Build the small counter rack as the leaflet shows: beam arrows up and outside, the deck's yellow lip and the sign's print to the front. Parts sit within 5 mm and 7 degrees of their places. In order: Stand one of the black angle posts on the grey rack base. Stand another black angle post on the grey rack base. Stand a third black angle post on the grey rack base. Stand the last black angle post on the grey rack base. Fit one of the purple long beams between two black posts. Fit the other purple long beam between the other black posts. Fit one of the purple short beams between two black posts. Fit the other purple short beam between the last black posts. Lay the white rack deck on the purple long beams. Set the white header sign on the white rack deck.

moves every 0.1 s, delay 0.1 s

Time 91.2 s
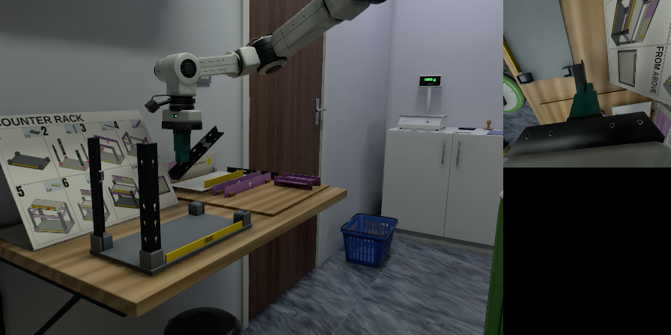C511 R455545509500600500419500558002e512472570

R519503487510527490500
R521504487509527489500
R522504486508527488500e493515480
R523504487506527487500
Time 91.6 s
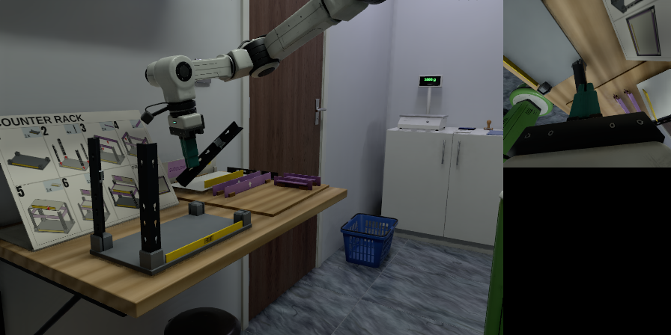C511 R463547503517598510449500586002e506475562

R524504485505526487500
R525503485504526486500e498507490
R526503484503526485500e499505493
R526503484501526485500e502504497
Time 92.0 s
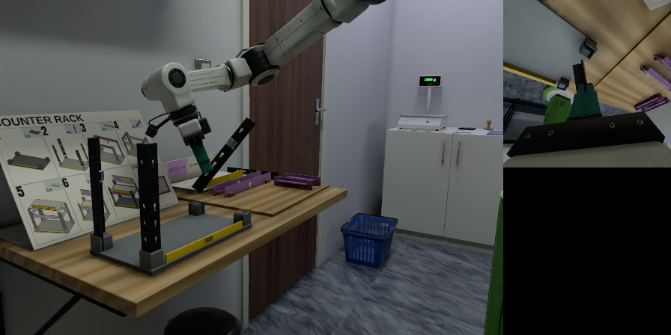C511 R474549497539592505486500599002e505481555

R526504483499525484500e508511498
R525503484498525484500
R525504484496524483500
R523503484494523482500
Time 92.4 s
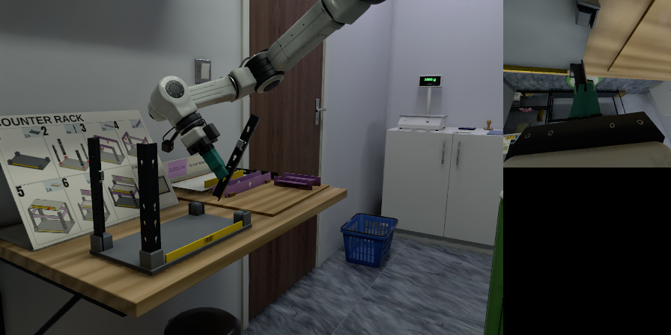C511 R486551489560578482528500596002e510488554

R521503484492522481500
R517502487491518481500
R513501490491513482500
R507501494492508487500
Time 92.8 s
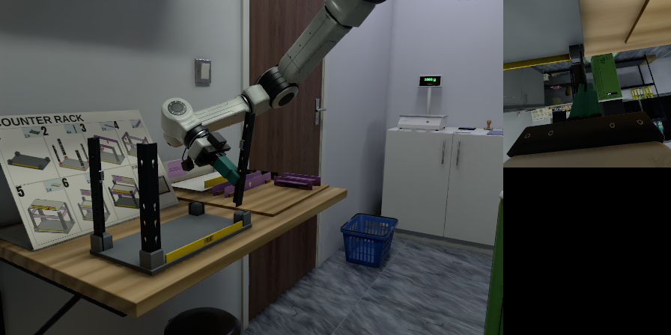C511 R493552484569559459551500586002e518496553

R503500497495504492500
Re499500499
R501500500499500499500
hold
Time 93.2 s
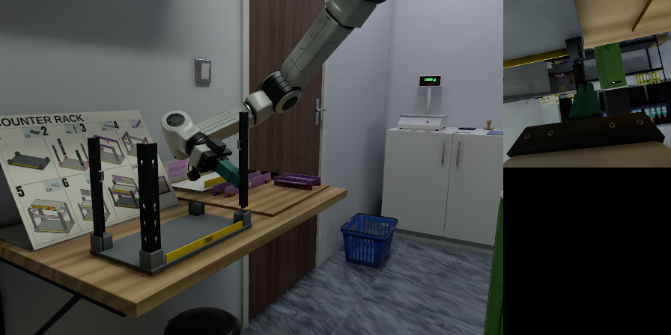C511 R494552482572549451556500583002e520500550

hold
hold
R500500500
R499502500
R499504499
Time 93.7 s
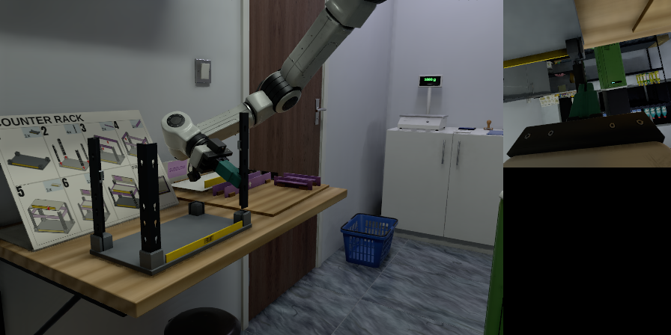C511 R494553482572549451556500583002e520500550

R500505499
R500505500
R500505500
R500505500
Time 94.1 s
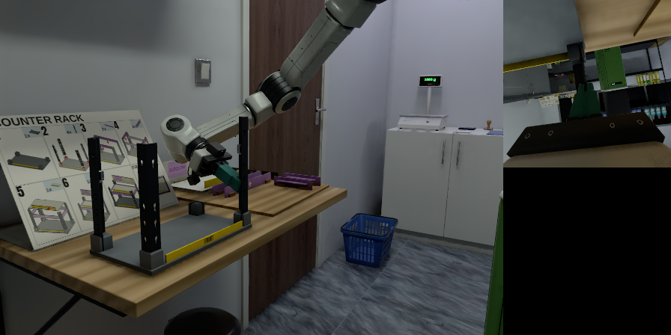C511 R494556482572549451556500583002e520500549

R500505500
R500505500
R500505500
R500505500
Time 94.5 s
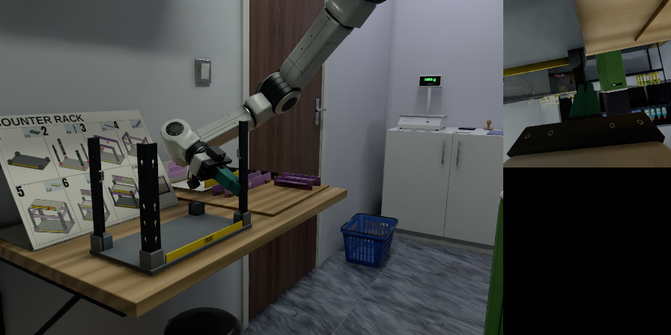C511 R494558482572549451556500583002e519500548

R500505500
R501505500
R501505500
R500504500
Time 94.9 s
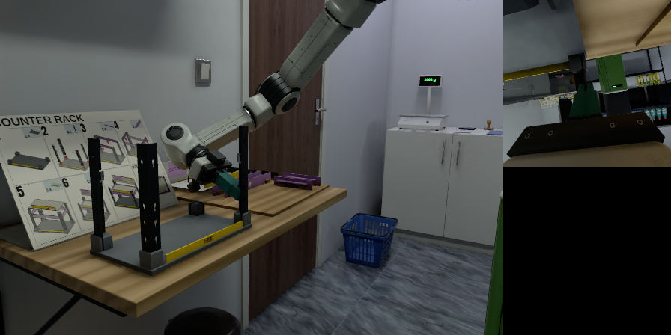C511 R494561482572549451556500583002e519501547

R500504500
R500505500
R501505500
R501503500
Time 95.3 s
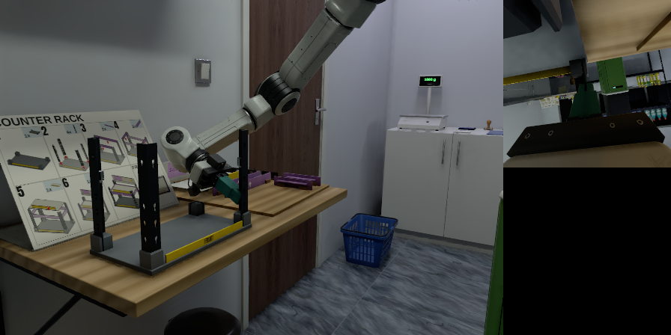C511 R494563482572549451556500583002e519501546

R500502500
hold
hold
R500499500500500500500
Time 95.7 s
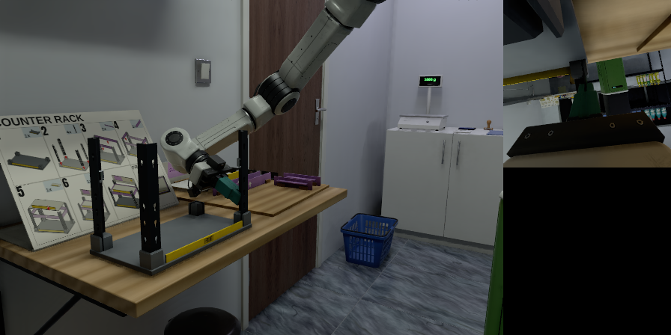C511 R494563482573548451556500583002e519501546

hold
hold
hold
R500500500500500500514
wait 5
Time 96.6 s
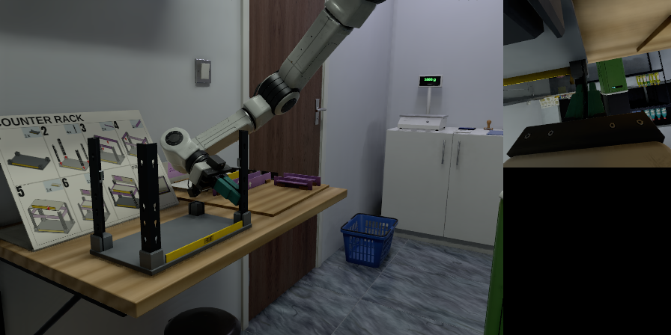C511 R494563482573548451556500583015e519501546

hold
hold
R494496504
R488493509
R486491511501500501500
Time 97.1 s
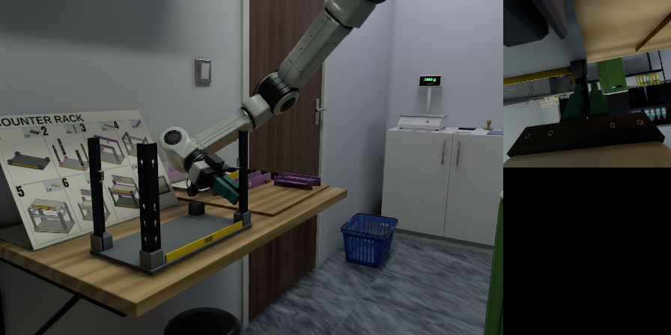C511 R491561484573548451556500583016e517500546

R488492513
R491494520503500504500
R495497529505500507500
R498498542508500512500
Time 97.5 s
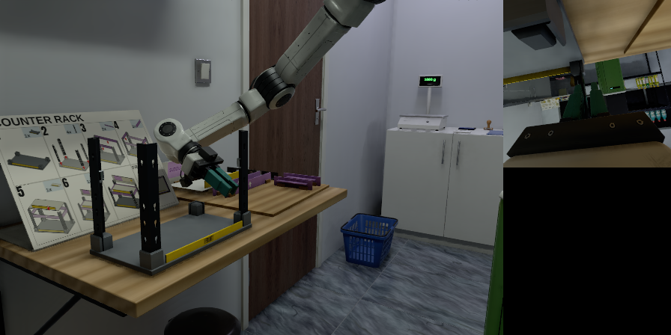C511 R488559491571553453556500583016e516497549

R499498552510500515500
R500498560511499517500
R501499563512499518500
R502498565513499519500
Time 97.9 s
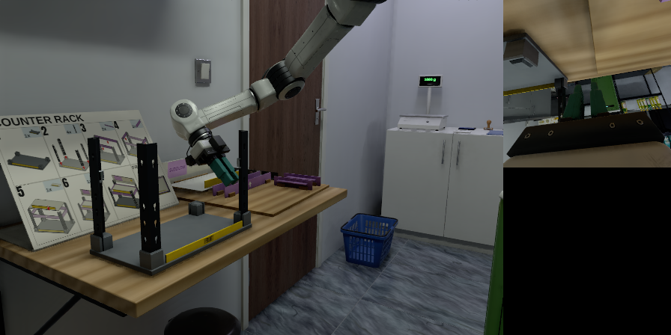C511 R488559514556574463555500583016e525491565

R502497565513499520500e541480538
R503497564513499521500
R505497564513499521500
R507496564514499521500
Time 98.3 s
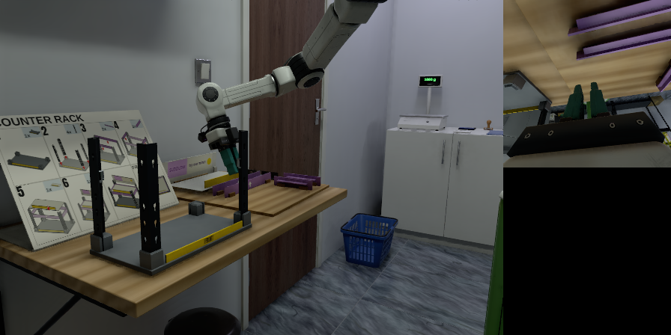C511 R489558541531593479554501584016e542482582

R508496564514499522500
R510495563514499523500
R512495563515499523500e565487508
R512496562515499523500
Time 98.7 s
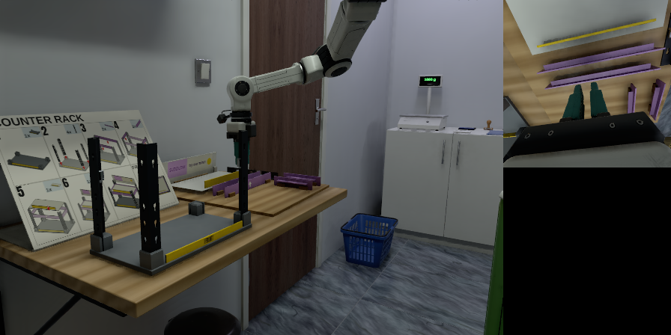C511 R494556572494600503553500585016e573472592

R512498562514499522500
R510500563512499521500
R508503563512499520500
R505506562512499519500
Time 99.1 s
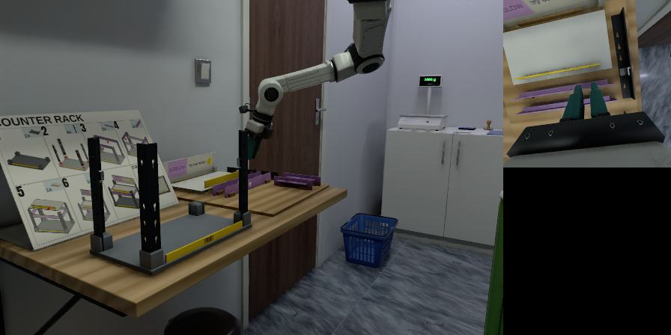C511 R498556596467593519552500586016e592471589

R503509559511500518500
R500512550509500517500
R498514538508499515500
R496513523506500511500
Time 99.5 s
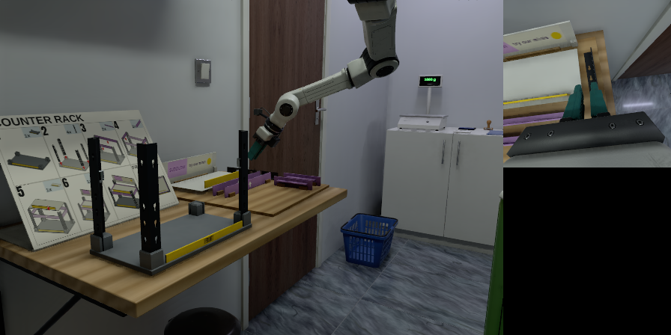C511 R499560620443576533550500586016e602475584

R496510511504500507500
R496506504
hold
hold
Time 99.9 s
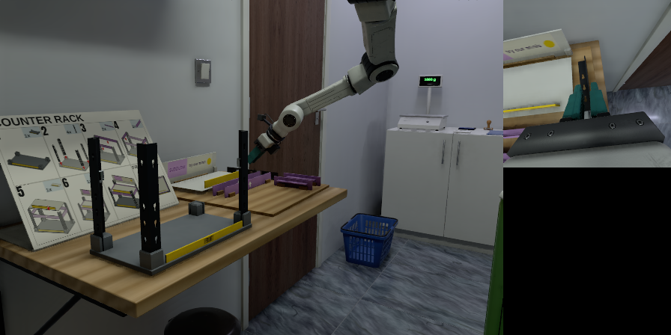C511 R497563624439571535550500587016e601477582

hold
hold
R495505503500501500500
R490510506
R487513507
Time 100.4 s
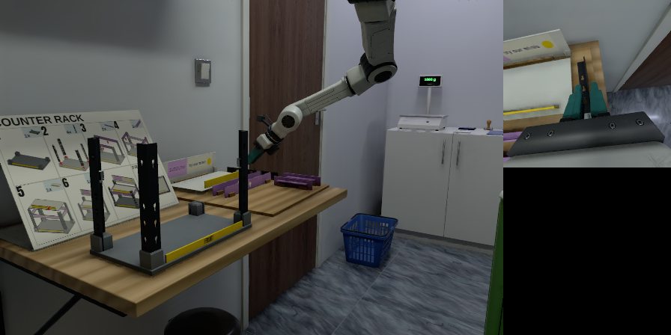C511 R495565625439571536551500586016e598479583

R488513508501501500500
R489512507
R490511505
R492509505
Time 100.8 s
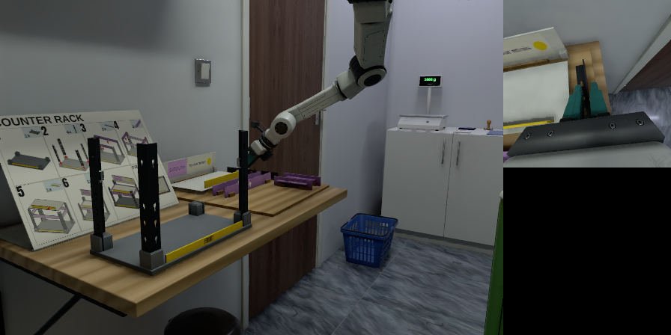C511 R491570628439571537552500586016e592481584

R494508504
R496504502
hold
hold
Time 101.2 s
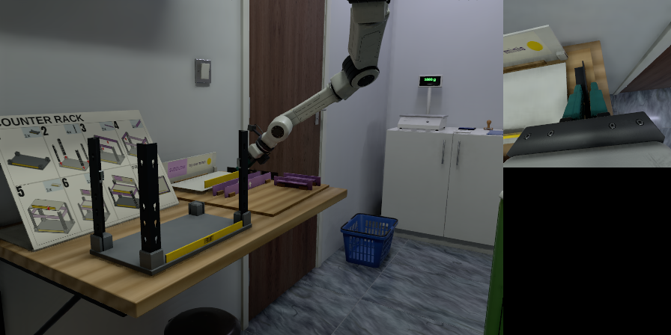C511 R489573629439571537552500586016e586481585

R501499500500500500484
hold
hold
R500500500
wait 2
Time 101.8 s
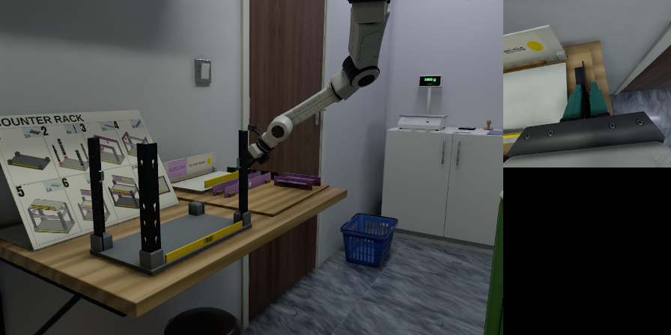C511 R489573629439571537552500586012e587481585

hold
hold
hold
hold
R500492500e502494503
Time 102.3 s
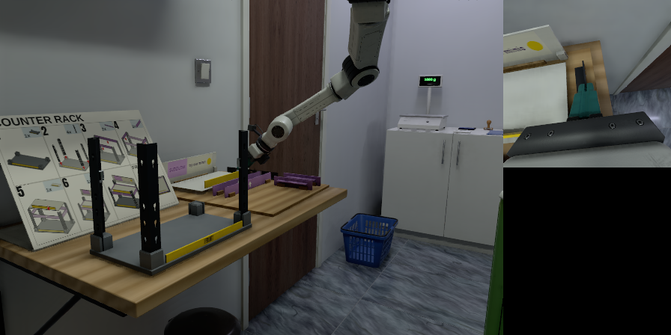C511 R489573629439571537551500586002e586481585

R500483499e507491504
R499475497499499500500e510488505
R498471491499497499500
R494471478498492496500
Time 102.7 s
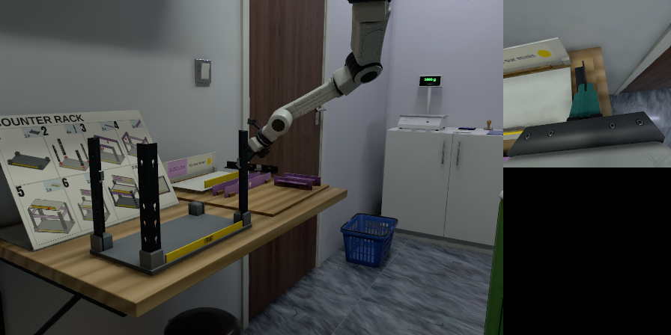C511 R488564627439571535550500587002e591477586

R490473462497486493500
R487479450496482490500e484458522
R486484441495479488500
R486488437496478486500
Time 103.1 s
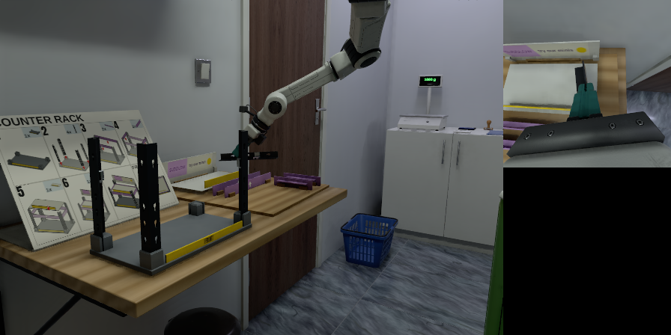C511 R484555611442579520532499595002e589466592

R487491437497477485500
R487493437498477484500
R488495437499477482500
R489496437501478480500
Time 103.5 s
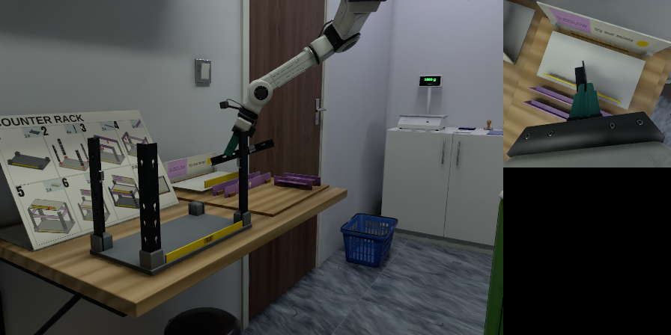C511 R478552582460592498495499600002e567451599

R489496439503478479500
R490496440505479479500
R490497441506480479500
R490498441508482479500
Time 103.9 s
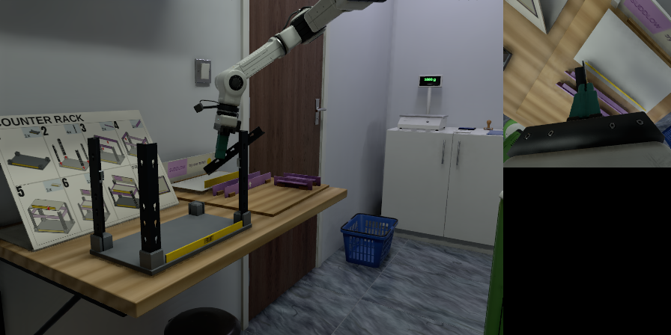C511 R474551559487599496468499595002e545446597

R490498442510483479500
R490498443512483480500
R490497443512484481500
R490498443513485482500
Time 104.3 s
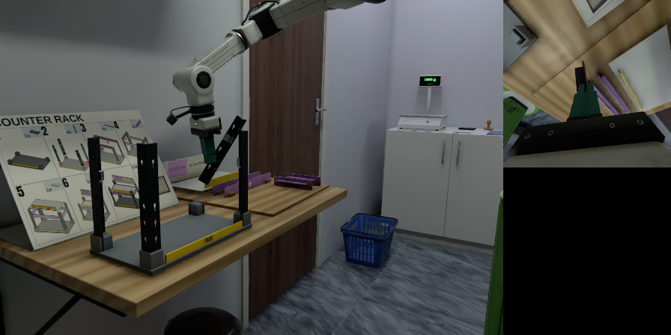C511 R469550532520597514442500582002e504446573

R489498444514485483500
R489499446516485483500
R489500449516486484500
R491501458515487487500
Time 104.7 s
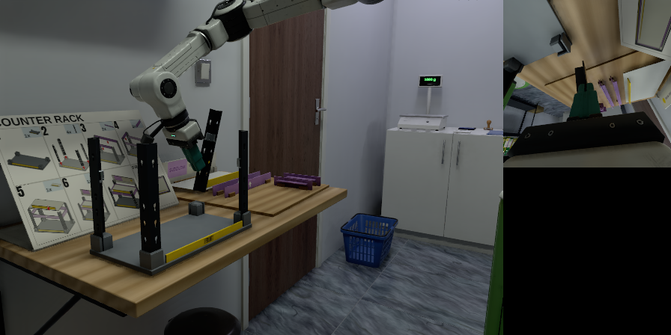C511 R464550509537583541426500567002e483453539

R493502468513488490500
R496503481510491493500
R498503490507494496500
R499501497503496498500
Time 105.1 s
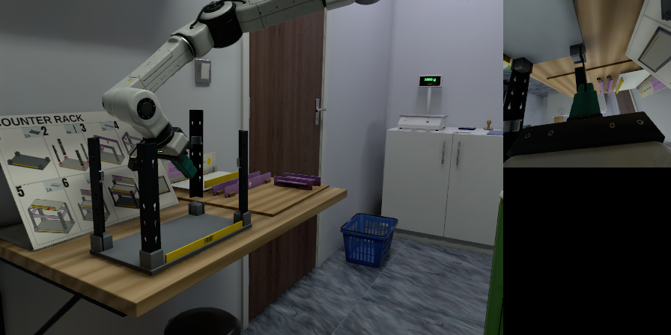C511 R462551500540572557418500558002e480458519

hold
R500499500500500500500
hold
R500499500
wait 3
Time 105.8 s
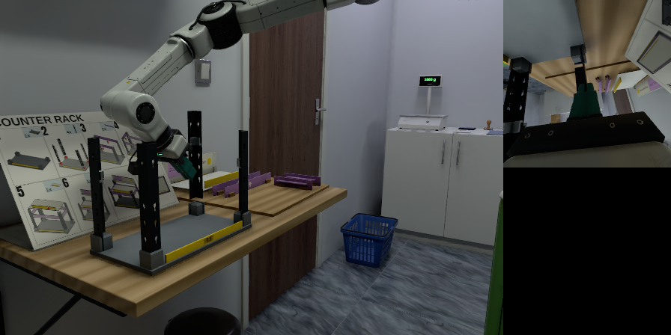C511 R462551499539571558417500556002e480459516

hold
R500501500
R501504499
R501505499
R500505499
R500505500
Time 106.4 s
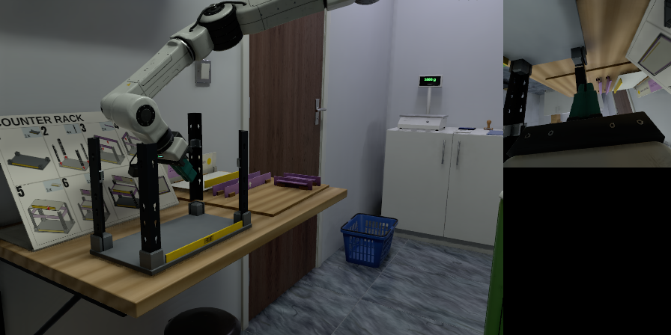C511 R462553499539571559417500556002e480461515

R501505500
R500504500
R500504500
R500504500
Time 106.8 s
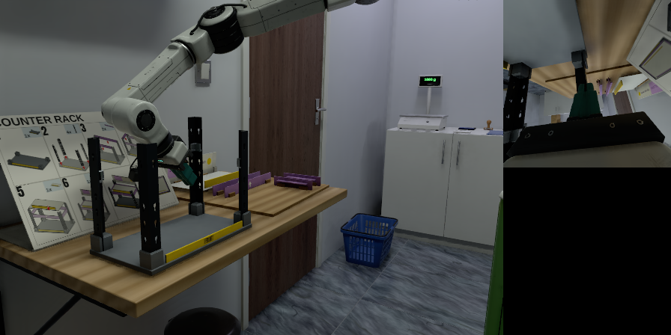C511 R462555499539571558417500556002e480462514

R500505500
R500505500501500500500
R500505500
R500504500
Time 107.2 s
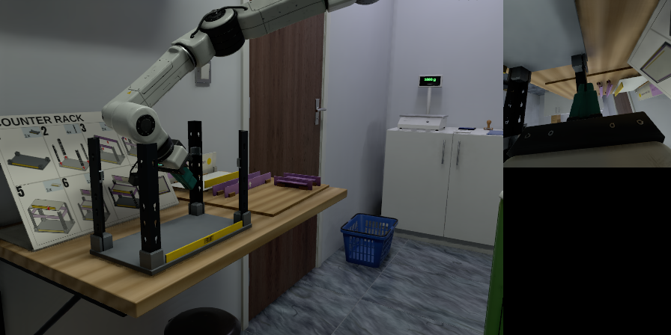C511 R462558499539571559417500556002e481464512

R500504500
R500504500
R500505500
R500505500
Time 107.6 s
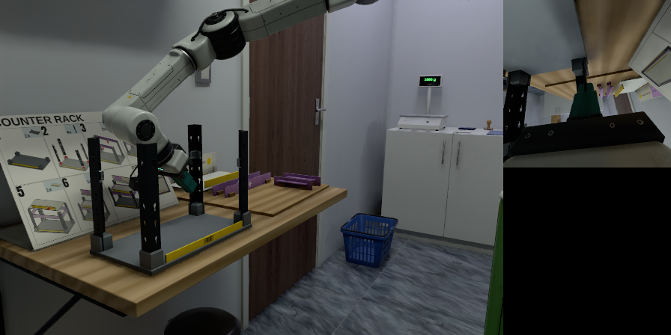C511 R462560499540571559417500556002e482466511

R500505500
hold
hold
R500499500500500500500
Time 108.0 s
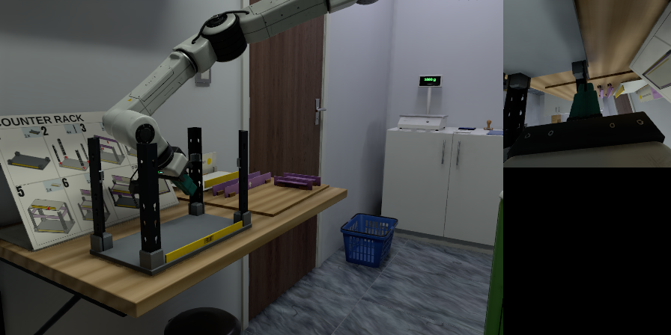C511 R462562499540570559417500556002e482467510

hold
hold
hold
R500500500500500500514
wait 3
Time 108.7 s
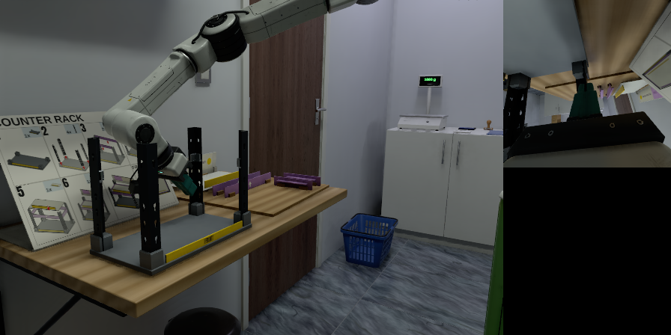C511 R462562499540570559417500556002e482467510

hold
hold
hold
hold
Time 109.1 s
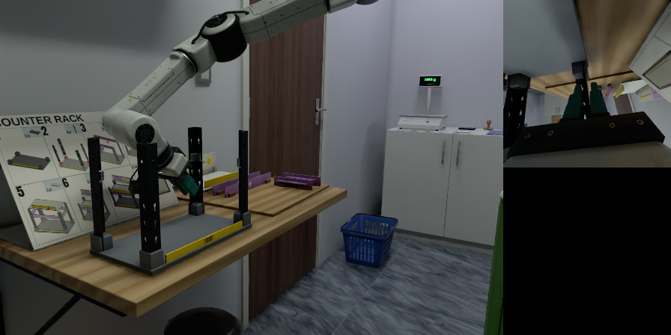C511 R462562499540570559417500556016e482467510

hold
hold
hold
hold
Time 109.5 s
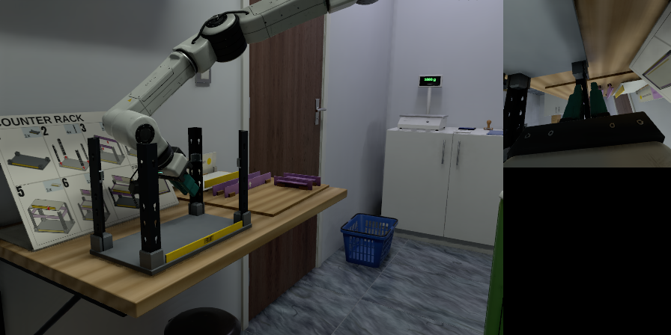C511 R462562499540570559417500556016e482467510

hold
hold
hold
hold
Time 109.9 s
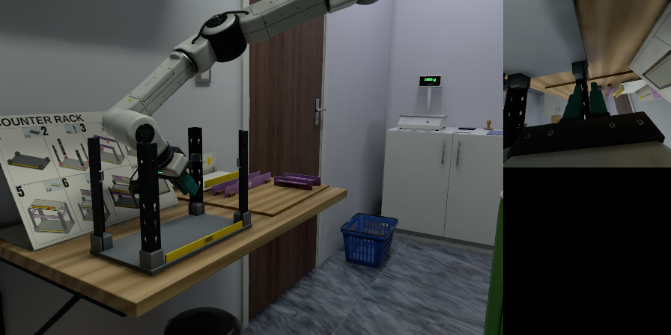C511 R462562499540570559417500556016e482467510

hold
hold
hold
R497495495
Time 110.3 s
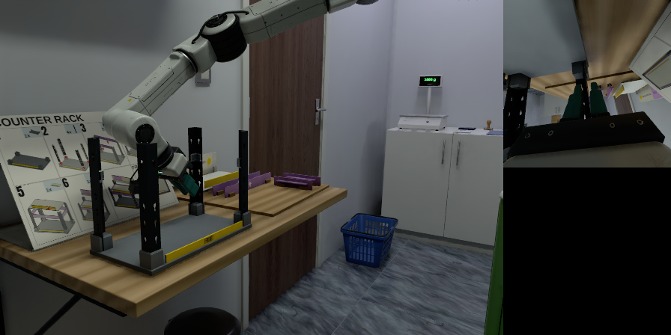C511 R462562499540570559417500556016e482467510

R494489490
R490481485499500501500
R487476484
R484470487497500502500
